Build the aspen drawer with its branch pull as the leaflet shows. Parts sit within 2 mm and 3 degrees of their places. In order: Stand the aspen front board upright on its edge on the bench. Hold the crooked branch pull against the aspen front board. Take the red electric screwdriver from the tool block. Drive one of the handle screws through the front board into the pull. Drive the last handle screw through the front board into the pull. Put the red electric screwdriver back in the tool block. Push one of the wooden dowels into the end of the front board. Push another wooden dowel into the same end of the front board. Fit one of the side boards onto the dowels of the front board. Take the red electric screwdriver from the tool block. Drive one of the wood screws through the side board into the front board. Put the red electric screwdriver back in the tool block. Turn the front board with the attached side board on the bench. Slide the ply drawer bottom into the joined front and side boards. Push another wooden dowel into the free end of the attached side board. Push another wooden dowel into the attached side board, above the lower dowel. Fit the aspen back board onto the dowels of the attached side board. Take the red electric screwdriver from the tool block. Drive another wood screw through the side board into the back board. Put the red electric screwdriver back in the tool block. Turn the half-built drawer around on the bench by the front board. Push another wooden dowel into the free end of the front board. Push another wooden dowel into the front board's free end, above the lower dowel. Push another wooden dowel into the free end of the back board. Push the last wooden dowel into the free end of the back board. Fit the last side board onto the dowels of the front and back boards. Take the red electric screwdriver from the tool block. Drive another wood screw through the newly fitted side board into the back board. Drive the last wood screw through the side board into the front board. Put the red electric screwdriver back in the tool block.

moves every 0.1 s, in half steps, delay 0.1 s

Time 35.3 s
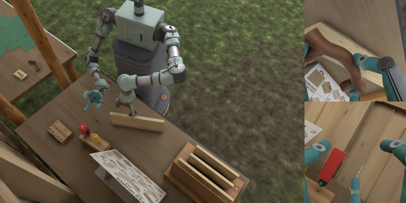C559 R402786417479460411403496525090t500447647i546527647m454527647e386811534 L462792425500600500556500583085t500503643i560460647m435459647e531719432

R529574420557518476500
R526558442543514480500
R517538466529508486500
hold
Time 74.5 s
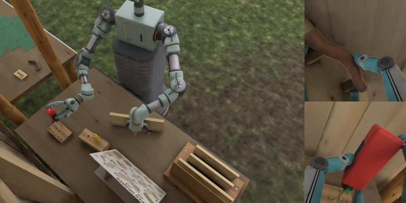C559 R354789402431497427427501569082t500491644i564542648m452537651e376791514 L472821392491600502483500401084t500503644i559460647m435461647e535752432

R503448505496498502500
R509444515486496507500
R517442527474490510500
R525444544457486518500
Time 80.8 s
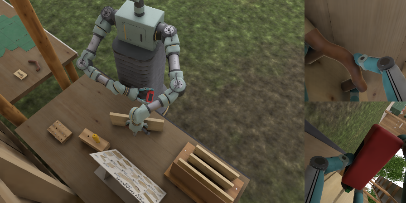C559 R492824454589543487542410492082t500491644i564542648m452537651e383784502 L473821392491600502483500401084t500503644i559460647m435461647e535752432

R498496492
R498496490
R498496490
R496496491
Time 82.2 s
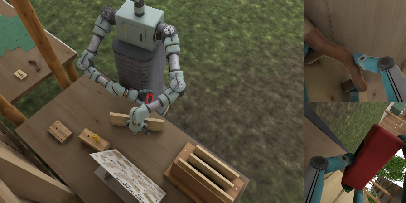C559 R491824450589543487542410492082t500491644i564542648m452537651e385784501 L473821392491600502483500401084t500503644i559460647m435461647e535752432

R498496496 L501498506500496500500
R498496496 L502498508
R497496495500502500500 L502498510500494500500
L501498511500494500500
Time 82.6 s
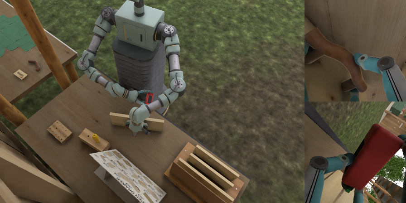C559 R491824450589543487542410493082t500491644i564542648m452538651e385784501 L473821392491600502484500401084t500503644i560461647m435460647e535752432

R495496494498504501500 L501498511500494500500
L501500513500494500500
hold
R495494494
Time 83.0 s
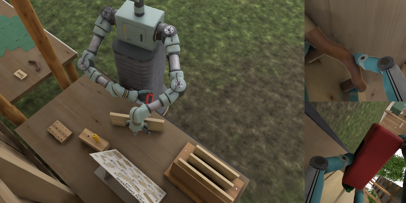C559 R491825450589543487543410492081t500491644i563541648m453538651e385784501 L473821392490600501486500401084t500504644i561463647m436459647e536752432

L501500513501496502500
hold
hold
R494494492 L499500512502496499500
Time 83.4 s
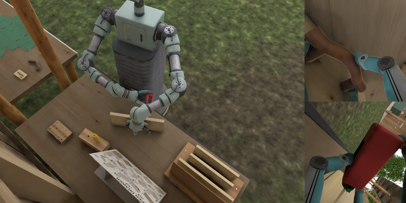C559 R491825450589543487543410493080t500491644i563541648m454538651e385784501 L473821393490599501487499401084t500504644i561464647m436459647e537752433

hold
L499498512
R496494491
L500498513500496500500
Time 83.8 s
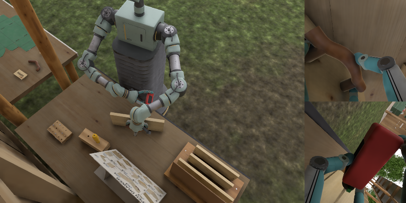C559 R491825450589543487543410493080t500491644i562541648m454538651e385784501 L473821393490599501488500401084t500504644i561465647m437459647e537752433

R496494491 L500498513500494500500
R493494490497504499500
L500500515502494499500
L500500515502494499500
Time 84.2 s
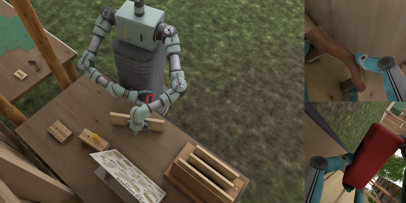C559 R491825449589543487543410493080t500491644i562541649m454539651e386784501 L473821393490599500488499401084t500505644i561466647m437458647e537752433

R492494488 L500500515502492499500
hold
hold
hold
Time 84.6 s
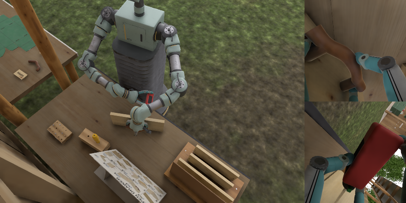C559 R491825449589543487543410493079t500491644i562540649m455539651e386785501 L473821393490599500490499401084t500505645i561468647m438458647e537752433

hold
hold
hold
hold
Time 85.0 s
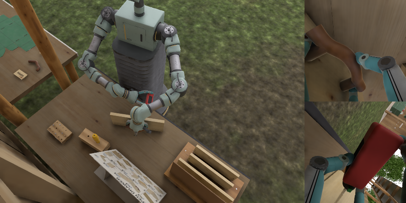C559 R491825449589543487543410493079t500491644i561540649m455539651e386785501 L473821393490599500490499400084t500506645i561468647m438458647e537752433

R494492492 L499498516
hold
hold
hold
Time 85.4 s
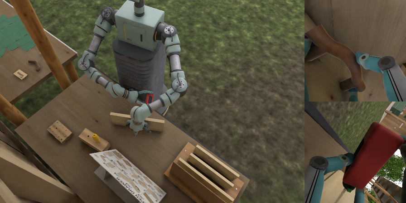C559 R491825449589543487543410493079t500491644i561540649m455539651e386785501 L473821393489599500490499400084t500506645i561469647m438458647e538752433

hold
hold
hold
R494492492
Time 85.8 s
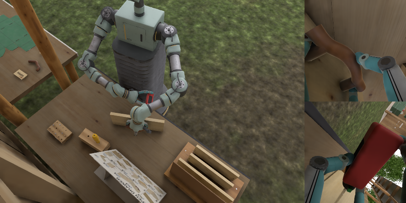C559 R491825449589543487542410493079t500491644i561540649m455539651e386785501 L473821393490599500490499400084t500506645i561469647m438458647e538752433

hold
hold
hold
hold
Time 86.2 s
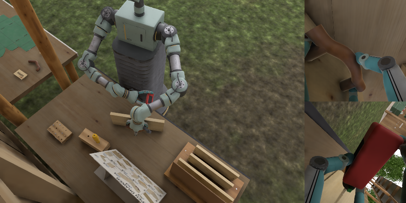C559 R491825450589543487543410493079t500491644i561540649m455539651e386785501 L473821393489599500490499400084t500506645i561469647m438458647e538752433

hold
hold
hold
hold
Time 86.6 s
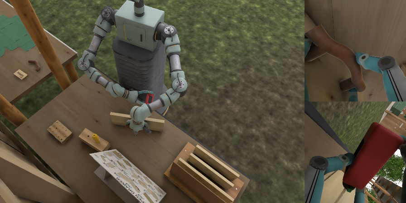C559 R491825450589543487543410493079t500491644i561540649m455539651e386785501 L473821393490599500490499400084t500506645i561469647m438458647e538752433

hold
hold
hold
hold
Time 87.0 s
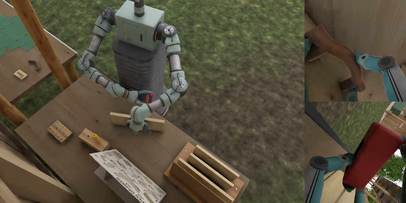C559 R491825450589543487543410493079t500491644i561540649m455539651e386785501 L473821393490599500490499400084t500506645i561469647m438458647e538752433

hold
hold
hold
hold
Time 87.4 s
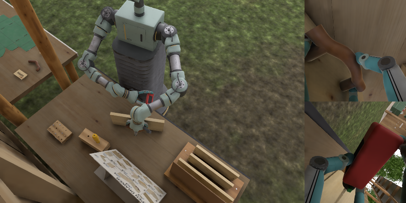C559 R491825450589543487543410493079t500491644i561540649m455539651e386785501 L473821393489599500490499400084t500506645i561469647m438458647e538752433

hold
hold
hold
hold
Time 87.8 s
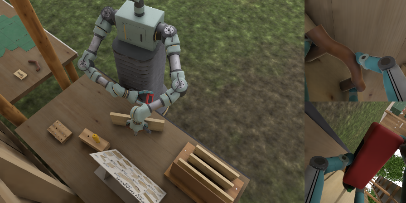C559 R491825450589543487543410493079t500491644i561540649m455539651e386785501 L473821393490599500490499400084t500506645i561469647m438458647e538752433

hold
hold
hold
R495490494 L498498510502500499500
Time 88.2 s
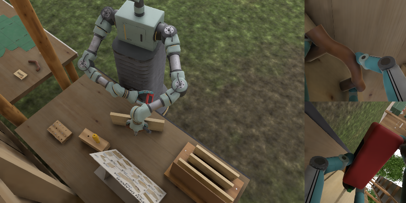C559 R491825450589543487543410493079t500491644i561540649m455539651e386785501 L473821393490599500490499400083t500506645i561469647m438458647e538752433

R494490496 L497498508502502499500
R496490500500502500500 L495498504502506499500
R495490503 L496498502501508497500
R495492504500500500500 L496496500501508497500
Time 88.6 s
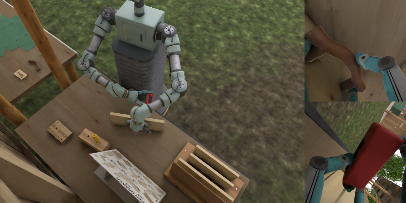C559 R491825450589543487543410493079t500491644i561540649m455539651e385785501 L473821393489599501488499401083t500505645i560467647m437459647e537752433

R496492506499500498500 L495496498501508497500
R498494505
hold
hold
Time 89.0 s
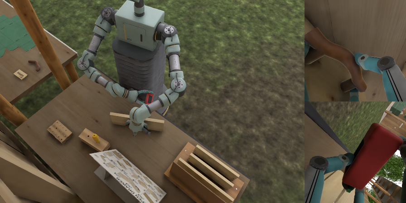C559 R491824450589543487542410492079t500491644i560541649m454538651e385784501 L473822393490600502484500401083t500504644i559462647m436460647e535752432

hold
hold
hold
hold
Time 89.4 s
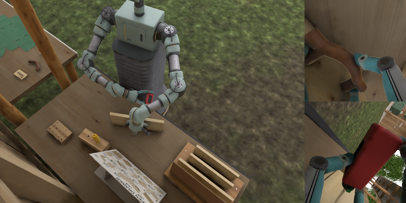C559 R491824450589543487542410492079t500491644i560541649m454538651e385785502 L472822392490600502484500401083t500503644i559462647m436460647e535752432

R498496505
hold
hold
hold
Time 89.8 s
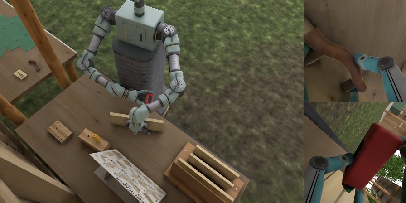C559 R491825450589543487542410492079t500491644i560541649m454539651e385785502 L472821392490600502484500401083t500503644i559462647m436460647e535752432

hold
L500496504497500499500
R500496504500500500500
L501496506496500500500
R501496506 L501496506
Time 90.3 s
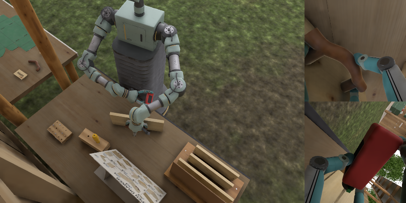C559 R491825450589543487542410492079t500491644i560541649m454539651e385785502 L472821392490600501484499401083t500503644i559462647m436460647e535752432

R501494506502500499500 L501496506496500500500
R501494506 L501496506
R501494506 L501496506496500500500
R501494506502500499500 L501494506
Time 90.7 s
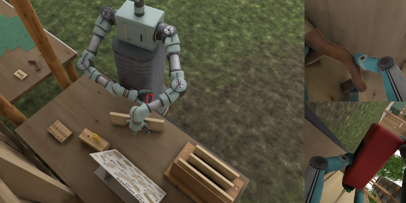C559 R491825451590543487542410492079t500491644i560541649m454539651e385785502 L473821393490599499484498401083t500503644i559462647m436460647e537752433

L501494506496500500500
R501496506
hold
L500496504
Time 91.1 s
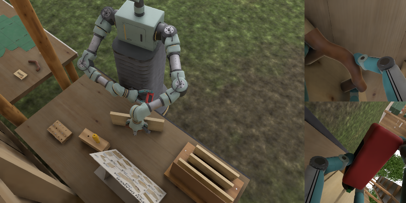C559 R491824451590543488542410491079t500491644i560541649m454539651e385785502 L473821393490599497484496401083t500503644i559462647m436460647e538752433

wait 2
R498496501
R497496499
R496496497
R498496496
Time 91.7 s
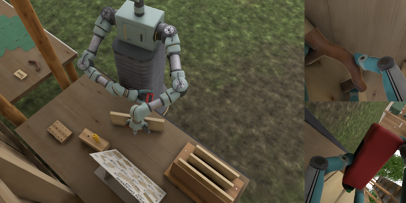C559 R491825451590543488542410491079t500491644i560541649m454539651e385785502 L473821393490599497484496401083t500503644i559462647m436460647e538752433

R498496496500500500500 L500496504
L499496507499498498500
R498496496500502500500 L499496507499496498500
L500496509
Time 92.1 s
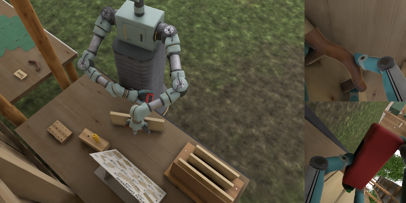C559 R491825450590543488542410491079t500491644i560541649m454539651e385785502 L473821393490599497484495401083t500504644i559462647m436460647e538752433

R496496495 L500498509500494500500
R494494496 L501498511
R492494497 L502498510501494502500
R489494496
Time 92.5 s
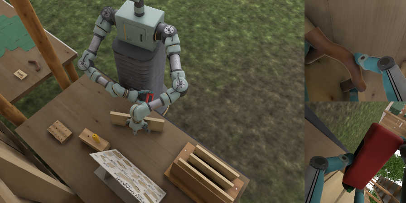C559 R491825450590543488542410490079t500491644i560541649m454539651e385785502 L473821393490599496486495401083t500504644i560464647m436459647e538752433

R489496496
R491498495 L501500511501496502500
R491500495
R493500494
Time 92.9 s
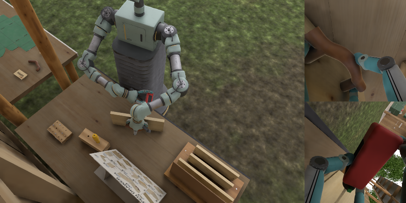C559 R491825450590543488542410491079t500491644i560540649m455539651e385785502 L473821393489599496486495401083t500504644i560465647m437459647e539752433

R495500494
hold
R497498495
R497498495
